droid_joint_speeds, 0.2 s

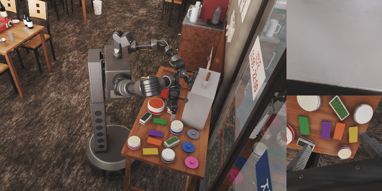R joints -22 131 28 130 -63 28 154, 384 -397 300, 0 0 -100, 0 -100 0, 110. L joints 101 -1 -113 78 -29 -30 -46, 714 -121 255, 75 -44 -49, -50 -86 -1, 38. Torso joints 697. Base. Camera -28 -1447 1411, 15 74 -66, 99 -14 7

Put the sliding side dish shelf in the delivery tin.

[0.00, 0.00, 0.00, 0.00, 0.00, 0.01, 0.00, 0.00, 0.21, 0.28, 0.03, 0.83, -0.25, -0.38, 0.39, 0.66, -0.003, 0.000, 0.000, 0.00]
